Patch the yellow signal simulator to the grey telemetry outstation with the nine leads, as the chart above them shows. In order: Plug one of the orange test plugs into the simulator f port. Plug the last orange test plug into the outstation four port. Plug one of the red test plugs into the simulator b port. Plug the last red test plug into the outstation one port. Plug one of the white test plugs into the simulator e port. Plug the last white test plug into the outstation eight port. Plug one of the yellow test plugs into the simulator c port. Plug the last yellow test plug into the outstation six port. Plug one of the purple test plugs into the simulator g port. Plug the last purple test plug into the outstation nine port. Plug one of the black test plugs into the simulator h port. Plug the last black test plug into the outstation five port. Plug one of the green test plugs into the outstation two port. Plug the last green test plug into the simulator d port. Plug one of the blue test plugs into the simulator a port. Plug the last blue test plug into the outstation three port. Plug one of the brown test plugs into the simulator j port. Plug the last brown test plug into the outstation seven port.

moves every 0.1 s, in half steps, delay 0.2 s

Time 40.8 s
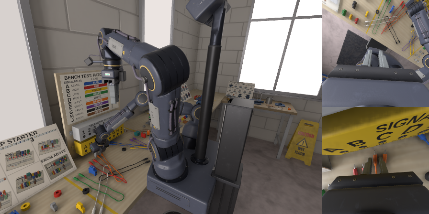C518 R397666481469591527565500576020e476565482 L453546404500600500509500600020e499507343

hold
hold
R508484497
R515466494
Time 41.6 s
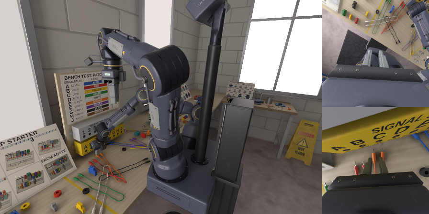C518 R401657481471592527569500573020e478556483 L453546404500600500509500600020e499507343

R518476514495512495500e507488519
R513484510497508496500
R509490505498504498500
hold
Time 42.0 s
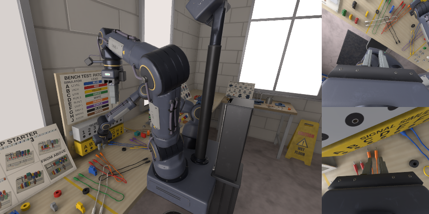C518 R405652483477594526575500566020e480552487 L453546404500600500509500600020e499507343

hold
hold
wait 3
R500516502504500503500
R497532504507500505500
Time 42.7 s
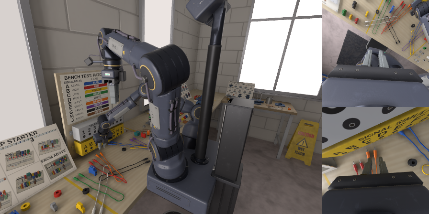C518 R405652483478594526575500566020e480552487 L453546404500600500509500600020e499507343

R497538504507500507500
R497536506507500507500
R497532506
R495526507502500502500
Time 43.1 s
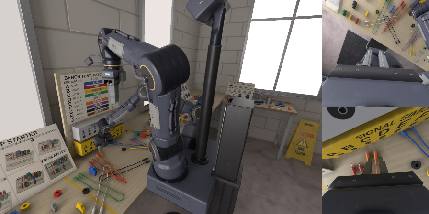C518 R404660484473591531575500566020e478556483 L453546404500600500509500600020e499507343

R495524509
R497520506500500502500
R497516506
R497512506
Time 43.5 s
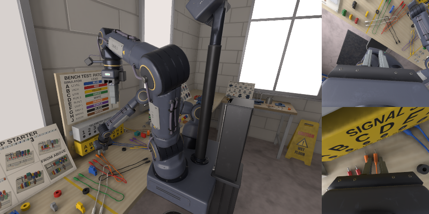C518 R403665486473591532575499566020e476562482 L453546404500600500509500600020e499507343

hold
hold
hold
R502502502500500500480
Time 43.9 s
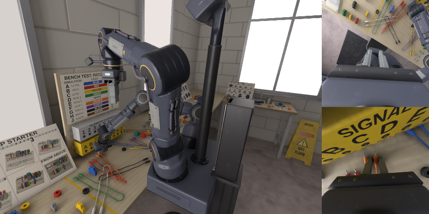C518 R402667486472591532575500566019e476563483 L453546404500600500509500600020e499507343

hold
hold
hold
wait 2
R504488501 L494506497500502500500
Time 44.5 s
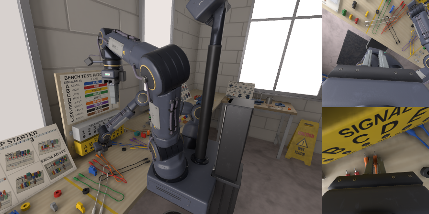C518 R402667486472591532575500566011e476563483 L453546404500600500509500600020e499507343

R504462501 L478522489500504502500
R504430497 L461540479501508506500
R509406491 L446554469501512508500
R519396479502496502500 L437560464501514508500
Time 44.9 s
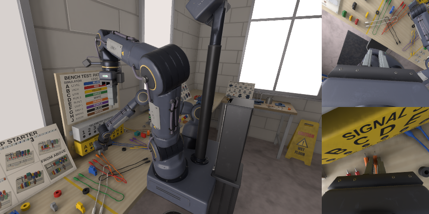C518 R402662487472591532575500566011e478557483 L449550402499600500512500599020e500507343

R528396470502494502500e534418500 L433564462501514510500
R538404463504494501500e538422497 L433564464501514510500
R545412456504492503500e541424487 L433564466501514510500
R548414449504490503500 L431566465501514510500
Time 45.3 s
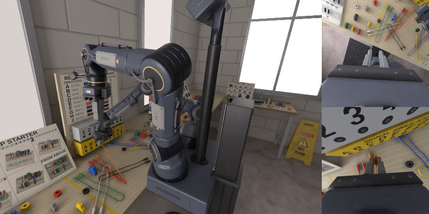C518 R406640481470590532573500568011e485539483 L435564394494600502522500598020e500506345

R548416449504490503500 L433564464501516510500
R548414449504490503500 L433564464503516510500
R546414450505490505500 L431566467503514510500
R544412450505492505500 L431564465503514510500
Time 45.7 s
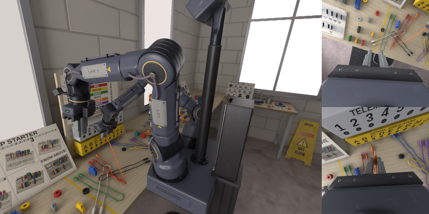C518 R416621470465588533568500574011e496523478 L419578387488599504533500594020e495502354

R540410452507492507500 L431562465503514510500
R536406453507492509500 L431562465503514510500
R534404455509494511500 L431564465503514510500
R533406457509494511500e549468490 L440556470503512508500
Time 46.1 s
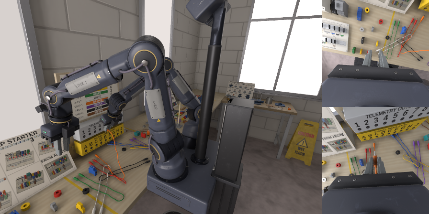C518 R426599458456583534562500579011e509511474 L402595378483598509544499590020e481500370

R533404455510494513500e547472492 L448548474503510508500
R535404457510494513500 L461536481503508506500
R534402455510492513500 L472526486501506504500
R533400455508494513500 L485514494501504504500
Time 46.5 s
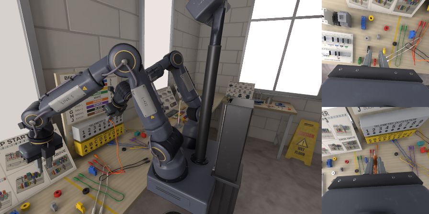C518 R433578448447576538558500581011e520504472 L390606372479597513551499586020e467505376

R531400460508494513500 L496504499
R528398464508494511500
R521398473508496511500
R514394482508498511500
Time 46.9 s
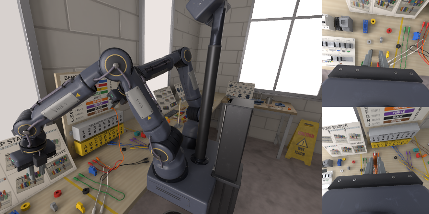C518 R438559440439569539554500584011e530500470 L388608370478597514553500585020e464507376

R509386489508500511500
R505386495506500511500
R504388497506500511500
R504388499508500511500 L502498502
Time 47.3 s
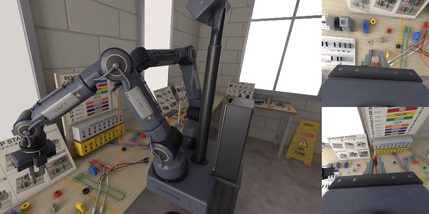C518 R440535436434562541553500585011e534499468 L388608371478597513553500585020e464507377

R504388497508500511500
R504388497508500511500
R504388497505500509500
R504398497505500509500
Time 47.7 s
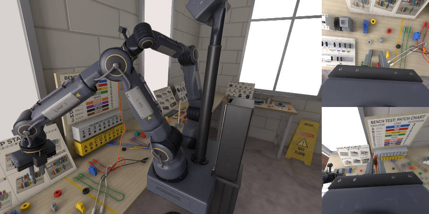C518 R441510435429555544553500585011e534499463 L388608371478597513553500585020e464507377

R504414499505500509500
R504430499505500507500
R504452499503500506500
R504470499
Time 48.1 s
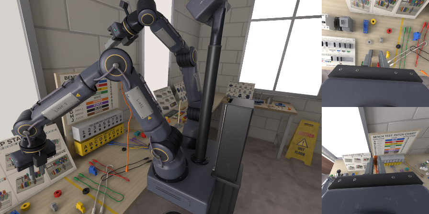C518 R441490434426549546553500585011e530502455 L388608371478597513553500585020e464507377

R504486501
hold
hold
hold
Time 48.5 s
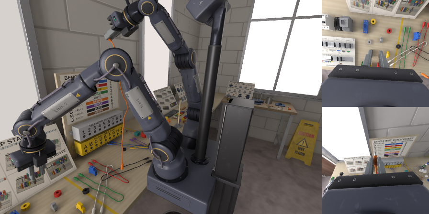C518 R441484434425547546553500585011e529503452 L388608371478597513553500585020e464507377

hold
hold
hold
hold
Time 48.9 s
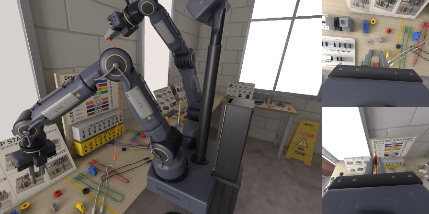C518 R441484434425547546553500585011e529503452 L388608371478597513553500585020e464507377

hold
hold
hold
hold
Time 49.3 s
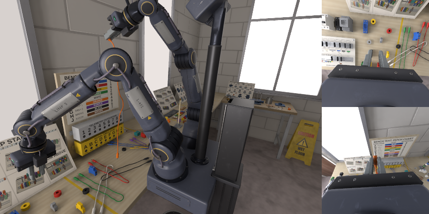C518 R441484434425547546553500585011e529503452 L388608371478597513553500585020e464507377

hold
hold
hold
hold
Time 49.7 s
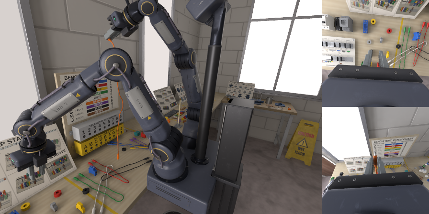C518 R441484434425547546553500585011e529503452 L388608371478597513553500585020e464507377

hold
hold
hold
hold
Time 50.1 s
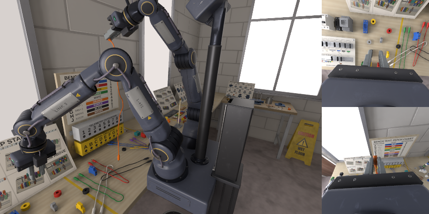C518 R441484434425547546553500585011e529503452 L388608371478597513553500585020e464507377

hold
hold
hold
hold
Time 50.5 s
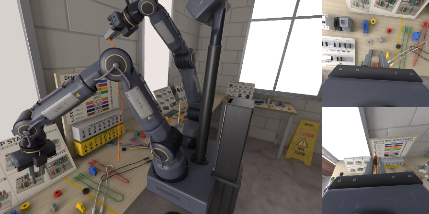C518 R441484434425547546553500585011e529503452 L388608371478597513553500585020e464507377

hold
hold
hold
hold
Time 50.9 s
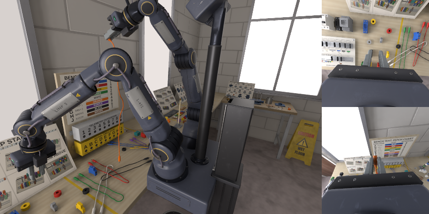C518 R441484434425547546553500585011e529503452 L388608371478597513553500585020e464507377

hold
hold
hold
hold
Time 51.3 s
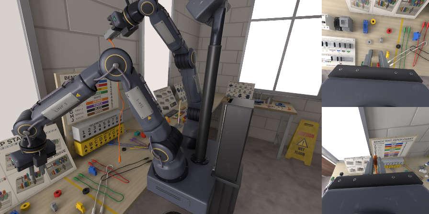C518 R441484434425547546553500585011e529503452 L388608371478597513553500585020e464507377

hold
hold
hold
hold
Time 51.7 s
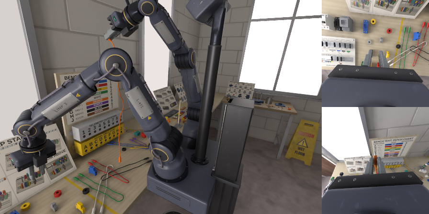C518 R441484434425547546553500585011e529503452 L388608371478597513553500585020e464507377

hold
hold
hold
hold
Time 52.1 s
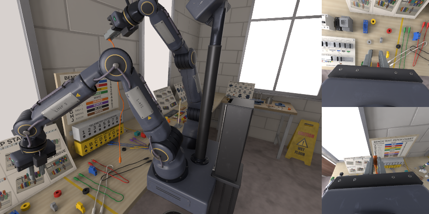C518 R441484434425547546553500585011e529503452 L388608371478597513553500585020e464507377

hold
hold
hold
hold
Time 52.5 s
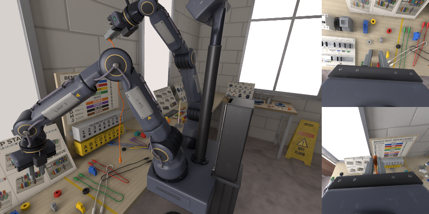C518 R441484434425547546553500585011e529503452 L388608371478597513553500585020e464507377

hold
hold
hold
hold
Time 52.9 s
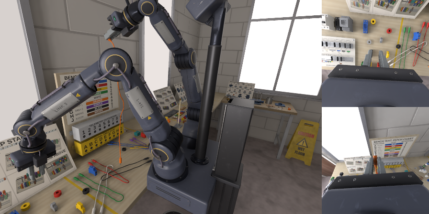C518 R441484434425547546553500585011e529503452 L388608371478597513553500585020e464507377

hold
hold
hold
hold
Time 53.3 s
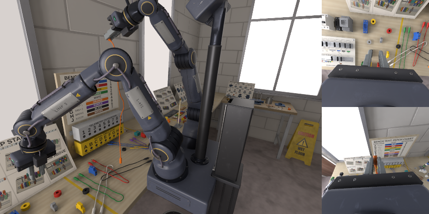C518 R441484434425547546553500585011e529503452 L388608371478597513553500585020e464507377

R500504528500502500500
R495508555502504500500
R493508569500506500500
R494508565
R494508565500504502500
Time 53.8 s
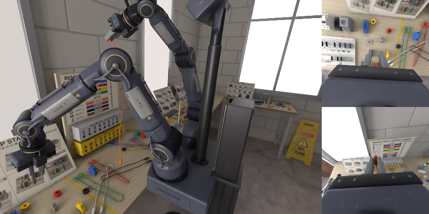C518 R439486442426547548554499584011e531500459 L388608371478597513553500585020e464507377

R494508563500506502500e506494544
R494508565500506500500
R494508563500504500500
R494506563500504500500
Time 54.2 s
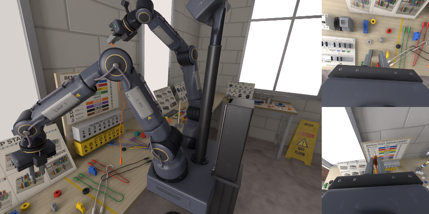C518 R437488458428547551558500581011e534499469 L387608371478597514553500585020e464507377

R494506563500504500500
R494508565500504500500
R494508565500504500500
R494508565500506500500
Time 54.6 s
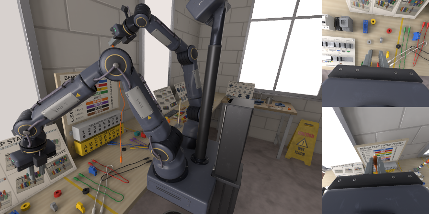C518 R435490472430547553560500580011e536498476 L388608371478597514553500585020e464507377

R494512559
R497530537500502502500
R504552516500502500500
R517574508500504500500
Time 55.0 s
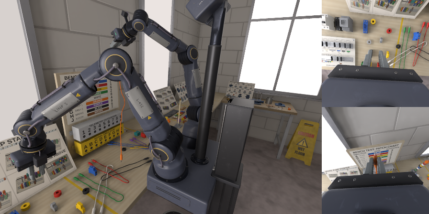C518 R433493483431547555563500578011e539498481 L387608371478597514553500585020e464507377

R531588518498510498500
R556576539497518496500
R578558556496526497500
R591544565494530497500
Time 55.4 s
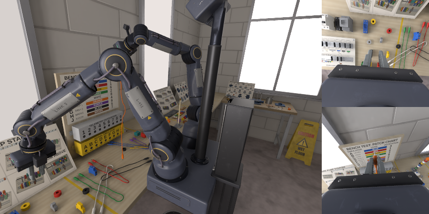C518 R437510487435547559567500574011e546497486 L388608371478597514553500585020e464507377

R593536566495532495500
R593536565495532495500
R591542563496530497500
R587548561496530497500
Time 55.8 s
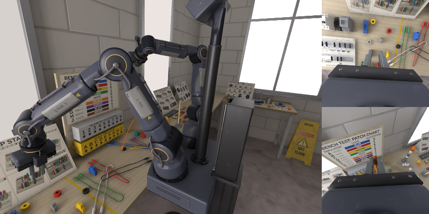C518 R458521502452551572583500555011e558497491 L388608371478597514553500585020e464507377

R586554559496528497500
R584558556496526499500
R582560554496526499500
R580560554496526499500
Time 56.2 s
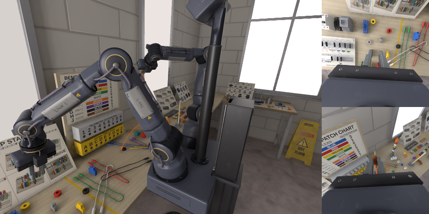C518 R477533516469554578593500537011e569499495 L388608371478597514553500585020e464507377

R580560554496526499500
R577564552494524499500
R577568550492524499500
R575572547492522499500
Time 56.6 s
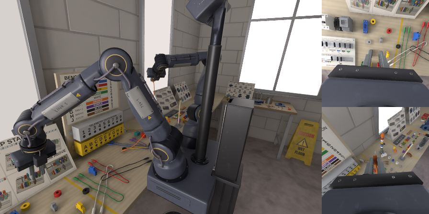C518 R494547527485557581598500518011e578502497 L388608371478597513553500585020e464507377

R570576545492522499500
R568576544490520499500
R568578542490518499500
R566582540490518501500
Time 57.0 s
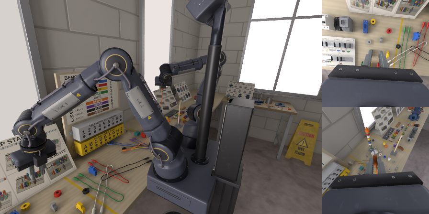C518 R507561537497561579600500504011e585503496 L388608371478597513553500585020e464507377

R559586539490516501500
R553590533490514501500
R548594528490512501500
R544594527492510501500
